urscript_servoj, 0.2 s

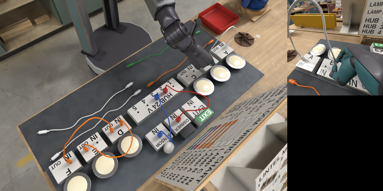R joints 39 78 248 44 -62 -17, 733 -361 72, 13 62 -77, 91 -38 -15, 0, tips 17 36 104, 19 57 104, 7 32 70, -7 28 66, -17 29 61. Torso joints 685. Base. Camera 752 -1006 769, -22 44 -87, 88 47 1
servoj([0.6877, 1.3667, 0.248, 0.7765, -1.0788, -0.2946])
rq_move(255)
set_thumb([0.017, 0.036, 0.104])
set_index([0.019, 0.057, 0.104])
set_middle([0.007, 0.032, 0.070])
set_ring([-0.007, 0.028, 0.066])
set_little([-0.017, 0.029, 0.061])
set_torso([0.685])
set_base([0.000, 0.000, 0.0000])

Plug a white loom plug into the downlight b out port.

servoj([0.6877, 1.3598, 0.247, 0.7850, -1.0681, -0.3076])
set_thumb([0.020, 0.053, 0.093])
set_index([0.022, 0.042, 0.093])
set_middle([0.007, 0.032, 0.071])
set_ring([-0.008, 0.028, 0.063])
set_little([-0.016, 0.030, 0.063])
